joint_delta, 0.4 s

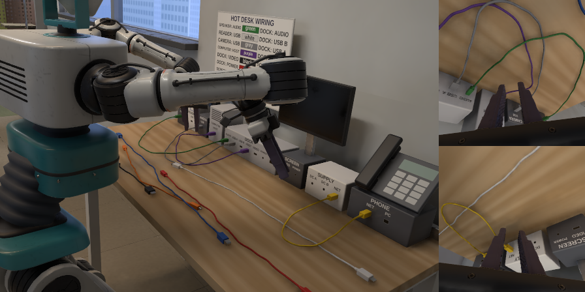R joints 107 53 -115 113 -112 91 -61, 486 -356 856, 26 -44 -86, 85 52 0, 26. L joints 102 11 -110 88 74 -85 114, 563 89 856, 41 30 -86, -59 81 0, 26. Torso joints 276. Base. Camera -396 -897 1284, 70 62 -34, 68 -73 6

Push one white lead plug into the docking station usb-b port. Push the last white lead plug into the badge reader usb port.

R501503500503498499500500 L501499500501499499502500 B488500486
